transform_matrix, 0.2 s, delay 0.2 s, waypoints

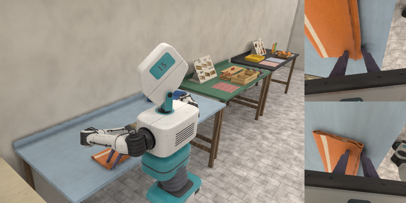R 402 -118 823, 28 36 -89, -96 3 -28, 38. L 407 91 824, 28 37 -89, -96 3 -28, 45. Base. Camera -653 986 1880, 58 -71 -41, -77 -64 3
right matrix: 0.077 -0.958 0.276 0.402 -0.931 0.030 0.364 -0.118 -0.357 -0.285 -0.890 0.823; gripper: 0.038
left matrix: 0.076 -0.958 0.276 0.407 -0.929 0.033 0.369 0.091 -0.363 -0.285 -0.887 0.824; gripper: 0.045
base: 0.000 0.000 0.000

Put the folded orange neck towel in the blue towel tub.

right matrix: 0.075 -0.955 0.287 0.411 -0.933 0.035 0.358 -0.119 -0.352 -0.295 -0.888 0.817; gripper: 0.024
left matrix: 0.081 -0.956 0.283 0.417 -0.930 0.030 0.366 0.092 -0.358 -0.293 -0.886 0.818; gripper: 0.028
base: 0.001 0.000 0.000
